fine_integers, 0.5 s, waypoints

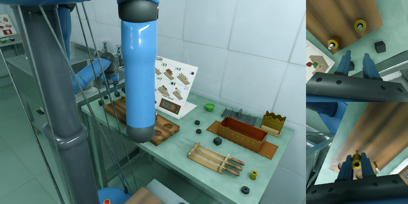R 256 -66 92, 0 0 -100, 75 66 0, 23. L 322 272 80, 10 9 -99, -68 73 0, 33. Base. Camera -388 -679 704, 65 57 -51, 66 -75 0
25561,-6581,9166,-12970,-28614,50,2331,32171,27169,7970,-11008,28080,705,3306,0,0,0

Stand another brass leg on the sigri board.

25550,-6632,4653,-12976,-28625,-79,3833,32161,27136,7984,-11006,28077,710,3306,0,-5,3
